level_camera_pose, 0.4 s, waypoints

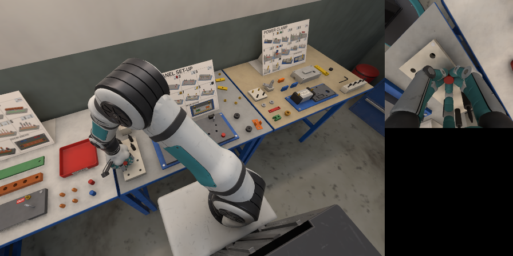R -329 785 328, 0 100 0, -41 0 91, 17, tips 0 -15 147, 15 -5 147, 10 14 146, -10 14 147, -16 -5 147. Base. Head -23 55. Camera 824, 0 82 57, 100 0 0
R418696332500600500459500591017t500500500i500500500m500500500r500500500l500500500 B500500500 E500500

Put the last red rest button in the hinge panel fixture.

R424684335500600499459501591002t500509495i488504493m493491493r507490493l512504493
